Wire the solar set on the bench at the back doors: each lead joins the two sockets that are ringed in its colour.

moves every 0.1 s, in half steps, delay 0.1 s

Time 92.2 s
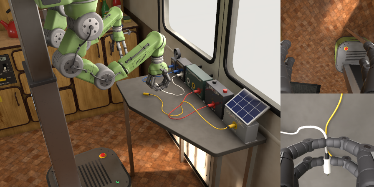C530 R513679569502600492404500470000t518493631i518504631m482511629r482488629e450638534 L455676687500600500545500411126t518574647i518426647m482426647r482574647e408632629

R500498514502566500500
R501498516502566500500
R503498517502566500500
R503500519502566498500
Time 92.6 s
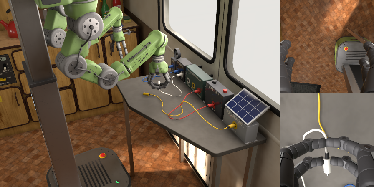C530 R513678572499600494402500520000t518493630i518504631m482511629r482488629e453640536 L455676687500600500545500411126t518574647i518426647m482426647r482574647e408632629

R505502521502566498500
R507502521502566498500
R508502524502566498500
R508502524502566498500
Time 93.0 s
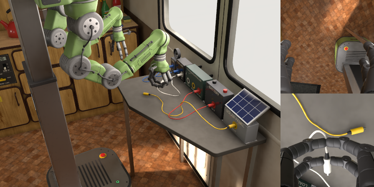C530 R514679577497600496424500565000t518493630i518504631m482511629r482488629e457641539 L455676687500600500545500411126t518574647i518426647m482426647r482574647e408632629

R510500524502564498500
R510500524502562498500
R509502522502556498500
R504500513500534500500
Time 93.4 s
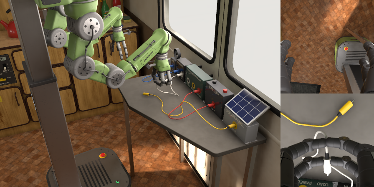C530 R517679583497600498462500592000t518493630i518504631m482511629r482488629e460643542 L455676687500600500545500411126t518574647i518426647m482426647r482574647e408632629

hold
Rt501518486i500473477m500476483r500525483
Rt501514490i500478483m500481488r500520488
Rt501511493i500483488m500486493r500515492
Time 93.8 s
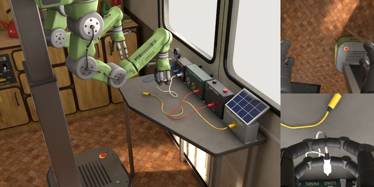C530 R517679584496600499471500596000t518493631i518504631m482511629r482488629e460642542 L455676687500600500545500411126t518574647i518426647m482426647r482574647e408632629

Rt500509494i500485490m500488494r500513494
R500500498r500513493
R499500496
Rt500510493
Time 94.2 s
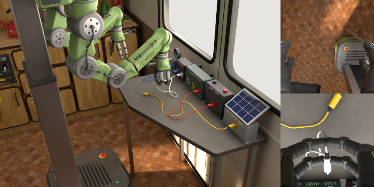C530 R517680584496600499471500596000t518493631i518504631m482511630r482487630e460642542 L455676687500600500545500411126t518574647i518426647m482426647r482574647e408632629

hold
hold
R519502505
R539506512500498500500e535492520
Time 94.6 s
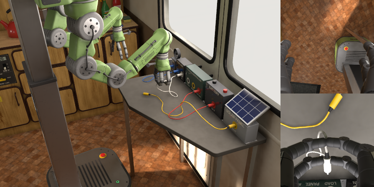C530 R519680584497600499471500596000t518493631i518504631m482511630r482487630e462643543 L455676687500600500545500411126t518574647i518426647m482426647r482574647e408632629

R552508518500496502500e545484523
R556512519t500512492i500482487m500484491r500516490e548480526
R554518517500498500500t500514490i500479484m500482488r500519487e545484523
R548520516t500515488i500477481m500479486r500522485e537490520
